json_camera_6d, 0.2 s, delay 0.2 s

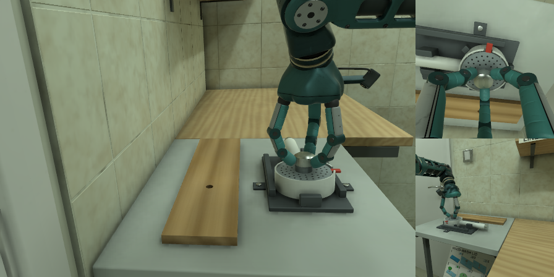R 160 28 517, 4 95 32, -47 30 -83, 28, tips 0 -23 152, 17 10 151, -22 12 152. Base. Camera 1064, -4 -95 -31
{"arm": {"position": [0.160, 0.028, 0.517], "rotation": [0.884, 0.112, -0.454, -0.465, 0.298, -0.833], "gripper": 0.028, "thumb": [0.000, -0.023, 0.152], "index": [0.017, 0.010, 0.151], "middle": [-0.022, 0.012, 0.152]}, "base": [0.000, 0.000, 0.000]}

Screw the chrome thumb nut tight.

{"arm": {"position": [0.161, 0.027, 0.518], "rotation": [0.950, -0.137, 0.281, 0.309, 0.283, -0.908], "gripper": 0.016, "thumb": [0.000, -0.016, 0.149], "index": [0.009, 0.005, 0.147], "middle": [-0.011, 0.006, 0.147]}, "base": [0.000, 0.000, 0.000]}
